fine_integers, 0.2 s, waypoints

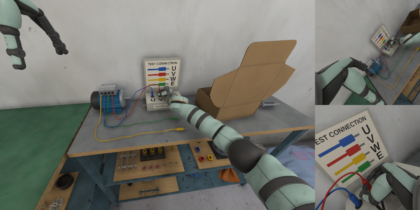R 810 16 87, 52 82 -25, 84 -55 -5, 2, tips 15 28 91, 16 48 92, 6 37 53. L 444 227 379, 0 0 -100, -100 0 0, 81, tips 13 10 103, 18 -89 104, 3 -90 105. Base. Camera 215 4 434, 80 3 -60, 3 -100 -1
81036,1555,8730,-18557,-9561,-13957,243,1503,2755,9076,1565,4778,9174,554,3738,5291,44417,22694,37868,22199,-22174,14,8060,1270,1032,10331,1783,-8903,10426,347,-8952,10525,0,0,0

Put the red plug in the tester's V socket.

81004,1442,8665,-18986,-10090,-13646,0,1528,3219,8879,1632,4316,8925,553,3688,5353,44458,22675,37852,22206,-22183,17,8060,1270,1032,10332,1783,-8903,10426,347,-8952,10525,-11,-2,-1
